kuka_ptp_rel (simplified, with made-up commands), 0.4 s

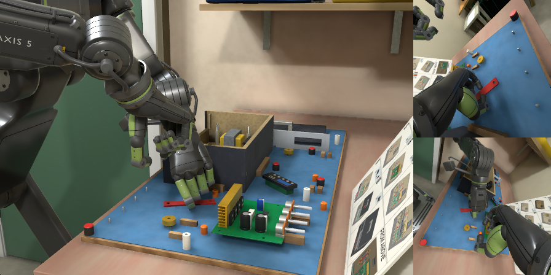R joints 85 68 -101 106 112 -48 -50, 423 -242 137, 0 0 -100, 26 97 0, 13, tips 17 27 106, 17 67 107, 7 43 74, -10 40 66, -21 39 60. L joints 33 4 -61 90 19 -67 -4, 430 -110 9, 20 13 -97, -43 90 3, 5, tips 18 -33 106, 18 -61 107, 7 -45 63, -10 -41 57, -22 -41 51. Torso joints 444. Base. Camera 736 -857 390, -33 90 -29, 94 35 -1

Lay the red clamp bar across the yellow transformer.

R: PTP_REL {A1 -0.01, A2 0.09, A3 0.00, A4 0.06, A5 0.01, A6 0.02, A7 -0.06}
R: GRIP(13.2)
L: PTP_REL {A1 0.85, A2 -0.12, A3 0.52, A4 2.04, A5 0.55, A6 -2.60, A7 0.34}
L: GRIP(1.8)
L: SET_thumb({thumb_x -1.2, thumb_y 2.8, thumb_z 0.4})
L: SET_index({index_x -1.0, index_y -3.6, index_z 1.6})
L: SET_middle({middle_x 0.0, middle_y 0.1, middle_z 1.0})
L: SET_ring({ring_x -0.1, ring_y -1.8, ring_z 0.4})
